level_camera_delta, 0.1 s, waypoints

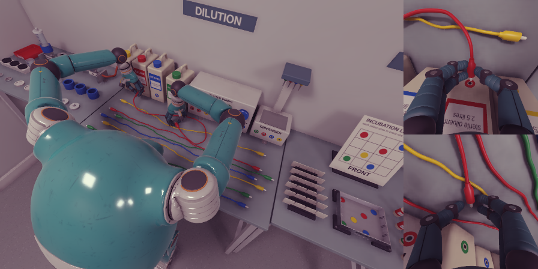R -78 765 726, -9 99 10, -91 -4 -42, 23, tips 0 -21 145, 12 20 147, -12 20 147. L -308 724 897, 18 98 10, -91 13 40, 8, tips 0 14 144, 12 -12 146, -12 -11 146. Base. Camera 784, 6 76 64, 100 -8 0

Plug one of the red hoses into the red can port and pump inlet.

R505502491500494500503t500497501i500499500m500500500 L501500500500500500492t500471483i500525486m500522489 B500500500
